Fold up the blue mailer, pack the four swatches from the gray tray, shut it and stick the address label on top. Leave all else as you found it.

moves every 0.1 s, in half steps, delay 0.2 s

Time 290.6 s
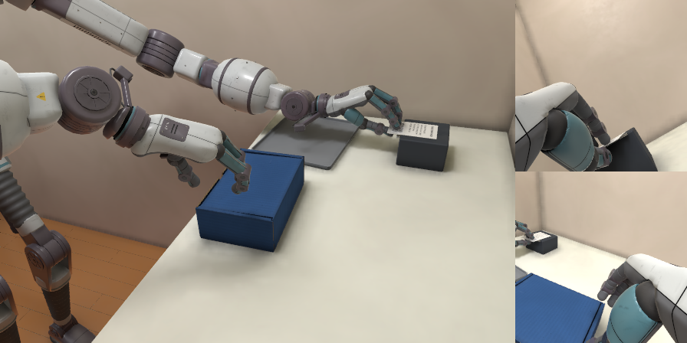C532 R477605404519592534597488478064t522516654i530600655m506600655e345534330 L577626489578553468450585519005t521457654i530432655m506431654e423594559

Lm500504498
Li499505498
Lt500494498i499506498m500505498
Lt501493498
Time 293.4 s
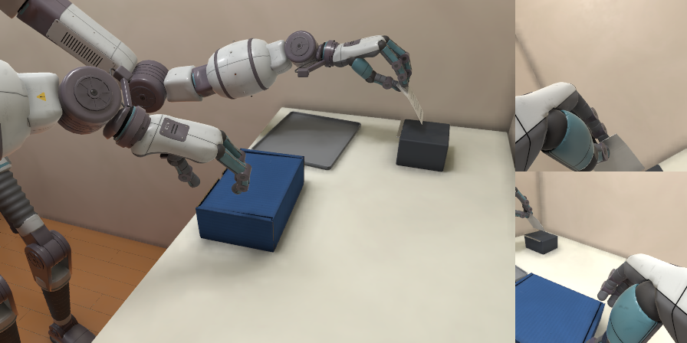C532 R477605404519592534597488478064t522516654i530600655m506600655e345534330 L579597488571565472440576524000t521450652i530434654m506434654e417608531

Rt500506500i500493500m500493500 L464496481500518500500
Rt500509500i500490500m500490500 L448494472500528500500
Rt500511500i500489500m500489500 L435492465500534500500e487494576
Rt500511500i500489500m500489500 L429492462498538501500i499510496m500507496e486494565
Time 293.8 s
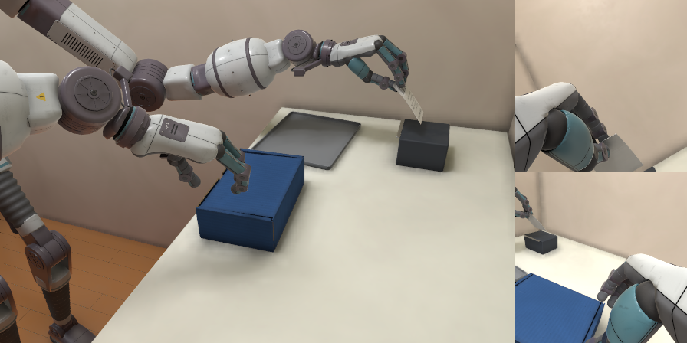C532 R477605404519592534597488478060t522518654i530597655m506597655e345534330 L575597486569565468442576527000t521450652i530434654m506434654e416608536

Rt500511500i500489500m500493500 L428494457498538501500
Rt500504500i500494500m500495500 L430494456500540500500
Rt500505499i500496500m500496500 L429496459500540500500
Rt500502499m500499500 L429498459498540501500
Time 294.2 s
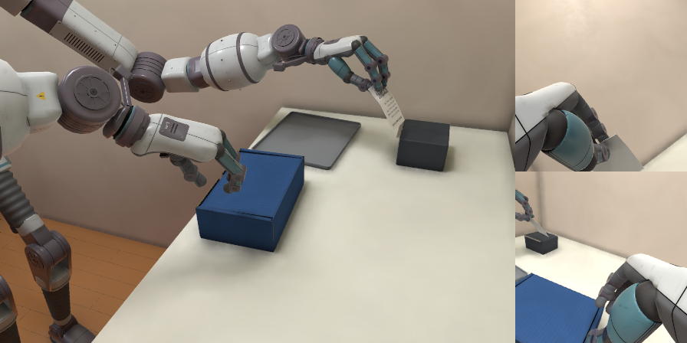C532 R476605404519592534597488478033t522531654i530584655m506584655e345534330 L560595478559564452450576541000t521451652i529435654m506435653e413607549

Rt500508498i500494499m500498499 L430500456498538501500
Rt499502500i500500499m500499500 L430500456498538501500
Rt500503499i500498499m500498499 L430502456501540502500
Rt500498501i500503501m500499501 L431504458501540502500
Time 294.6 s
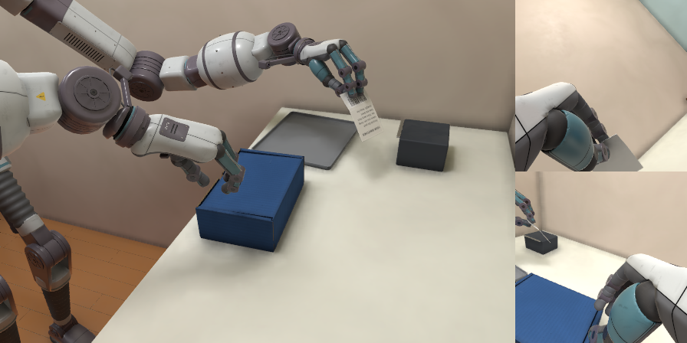C532 R476605404519592534597488478024t522536653i530579655m506581654e345534330 L544594468544564437463577553000t521451652i529435654m506435653e411608552

Ri500502501 L433502457498538501500
L432504455498538501500
L432502455500540500500
Rm500500499 L432502455501540502500
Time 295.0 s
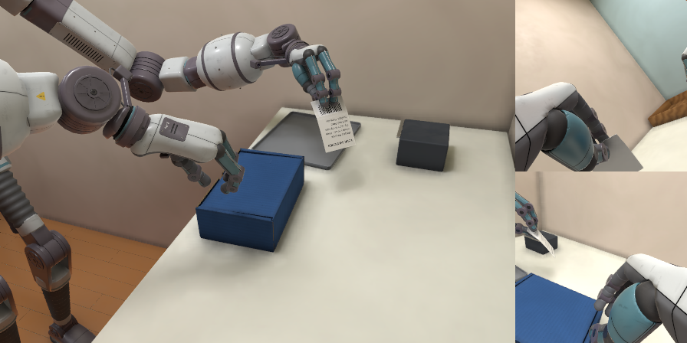C532 R477605404519592534597488478023t522537653i530579655m506580655e345534330 L529595459525564428479576561000t521451652i529435654m506435653e412608551

L431502454501538502500
L431502454499538503500
L429504455499540503500
L431502454500540500500
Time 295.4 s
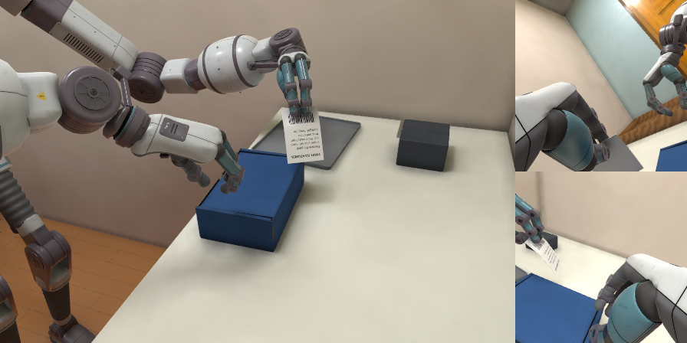C532 R477605404519592534597488478024t522536653i530580655m506579654e345534330 L513595449505565424496576564000t521451652i529435654m506435653e414607547

L434502454500538500500
L445502462500532500500
L458502470501524502500
L476502486
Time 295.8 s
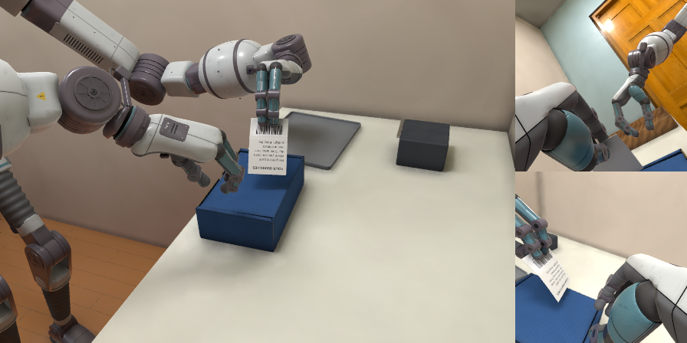C532 R477605404519592534597488478024t522536653i530580655m506580654e345534330 L498596440484564425514576563000t521451652i529435654m506435653e417606541

L493500495
L500498500500502500500
hold
hold
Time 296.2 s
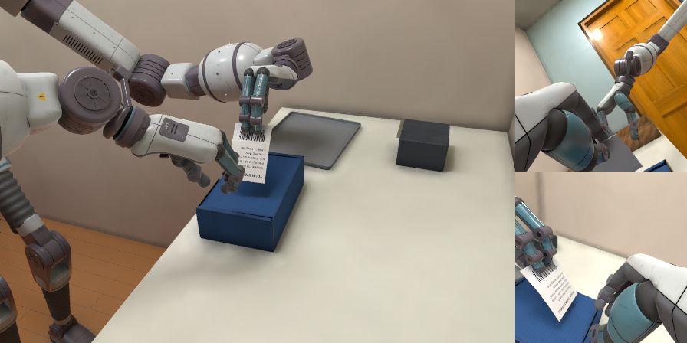C532 R476605404519592534597488478024t522536653i530580655m506580654e345534330 L492596436476565428520576562000t521451652i529435654m506435653e418606538

L497512499e497502506
L498522501e494504506
L497534504e490508503
R502500504 L498540505498500501500e488510500
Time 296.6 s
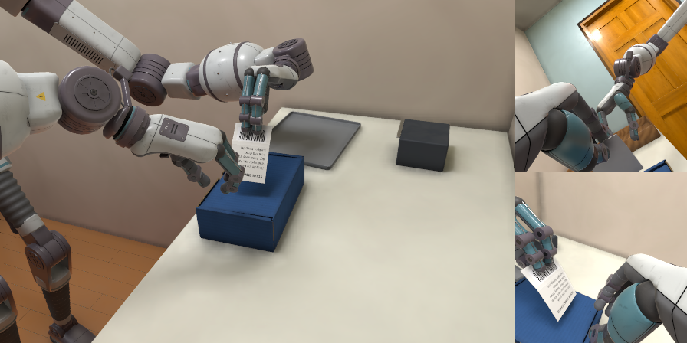C532 R477605404519592534597488478024t522536653i530580655m506580654e345534330 L492597436475565428520576561000t521451652i529435654m506435653e418606538

R509508513 L502544515496500502500
R518516529502498499500 L506540524492500502500
R529522548 L511536528492500502500
R536528558500496500500e549522539 L511536528492500502500
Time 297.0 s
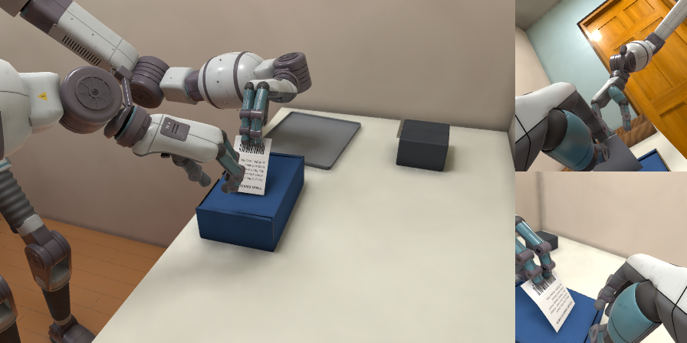C532 R477605405519592534597488478024t522536653i530580655m506580654e346535331 L491604437475564427520577561000t521451652i529435654m506435653e416608538

R539530563e552520544 L510538526492500502500
R538532561499498498500e548524545 L508542523490500503500
R530534550499498498500 L506534515493500504500
R519536535 L503528510496500502500
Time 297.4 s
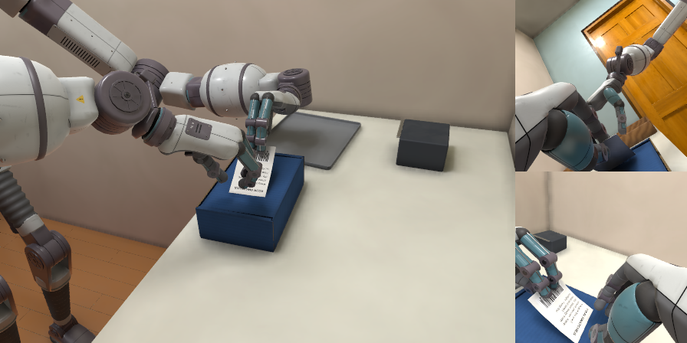C532 R484611417518592535597488480024t522536653i530580655m506580654e355539339 L493613444474558423518582555000t521451652i529435654m506435653e414609538

R512532521 L500512504
R505530513 L498504501500500500500
R501524511
R502516508
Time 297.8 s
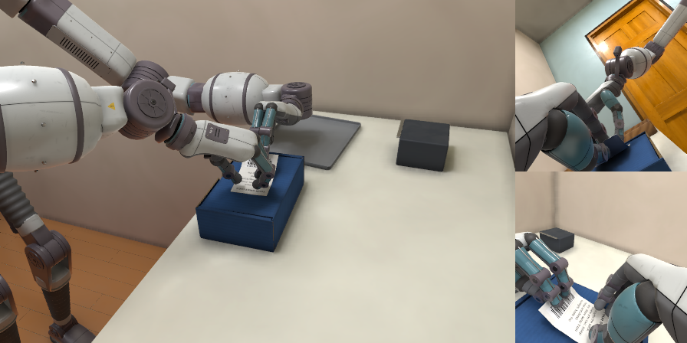C532 R489619425518592535598488481024t522536653i530580655m506580654e361545346 L494618446473554420517584551000t521451652i529435654m506435653e414610537

R500516504
Rm499501501
hold
hold
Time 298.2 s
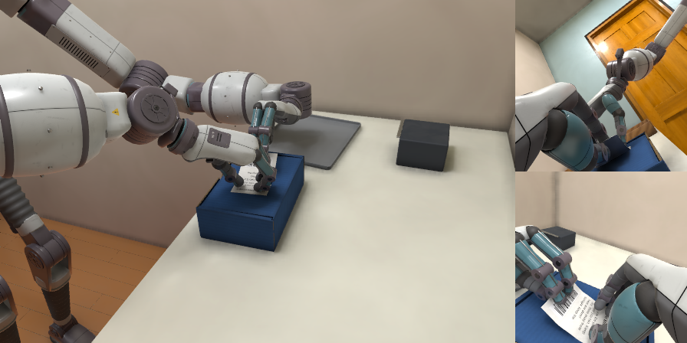C532 R490621427519592534597487481023t522536653i530580655m506579653e362547347 L494618446473554420517584552000t521451652i529435654m506435653e414610537

Rt499499500m500501502 Lt501493498i500504498m500503498
Lt499500500i500501500m500501500
Rm500502502 Lt500501500i500499500m500499500
hold
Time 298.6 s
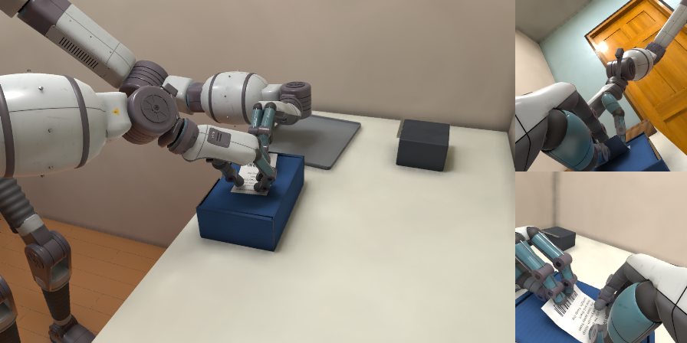C532 R490621427519592534597487481023t522536653i530580655m506579653e362548347 L494618446473554420517584552000t521451652i529435654m506435653e414610537

Lt500501500i500499500m500499500
Rm500503503 Lt500501500i500498500m500498500
Lt500505500i500495500m500495500
Lt501511500i500490500m500490500
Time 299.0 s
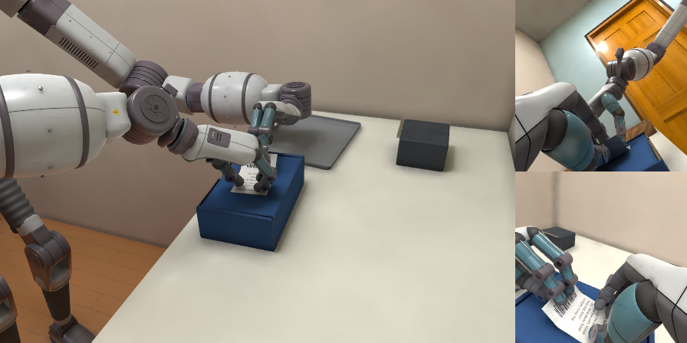C532 R490621427519592534597486481023t522536653i530580655m506579654e362548347 L494618446473554420517584552000t521452653i529433654m506434653e414610537

Rm500504503 Lt501516500i500487501m500487501
Lt501519500i500487501m500487501
Rm499505503 Lt501516500m500491501
Lt501513500
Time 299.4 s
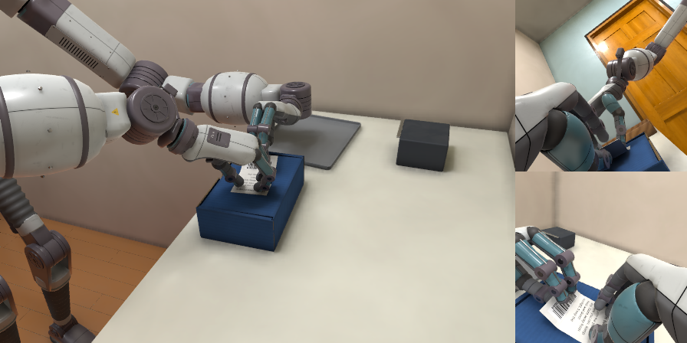C532 R490621427520592534597486481023t522536653i530580655m506578654e362548347 L494618446473554420517584552013t521460653i529427654m506427653e414610537

Li501498500
Rm499505502
hold
hold
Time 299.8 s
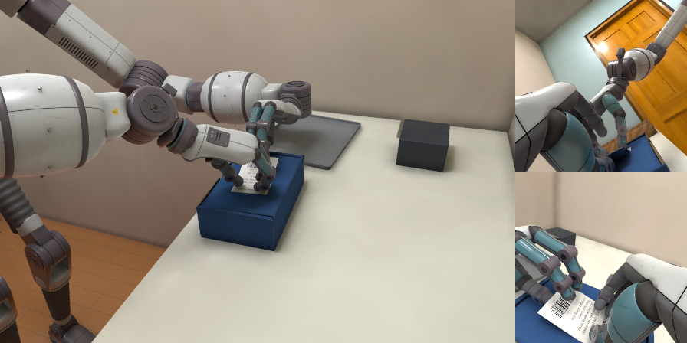C532 R490621427520592534597486482024t521536653i530580655m506579654e362548347 L494617446473554420517584551034t522471652i529416655m506416655e414610536

Rt501500500 L504504503t500509502
Rm499505503 L506496506
L511492512504500500500
L520494523511500496500t500506502
L525494541518500495500
L529496561521500493500t501502501
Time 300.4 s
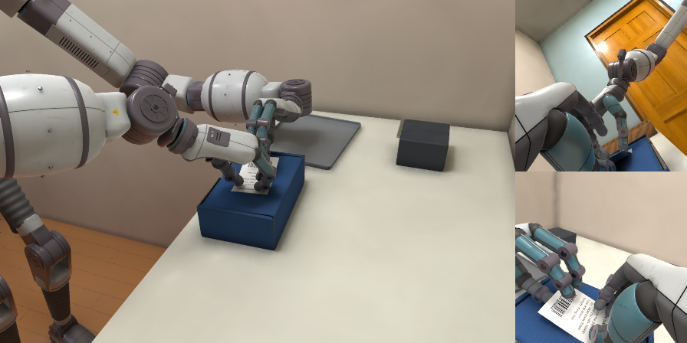C532 R490621428520592534597486482024t521536653i530580655m506580654e362548347 L494616446473554421517584552039t521474653i530415655m506415655e414610537

L528500571523500492500t501500500
L526508568521500493500t500497500
R498516496502500504500 L519522547518500495500t500495500
R500516496m499502501 L508544518514500497500t499497500e503490519
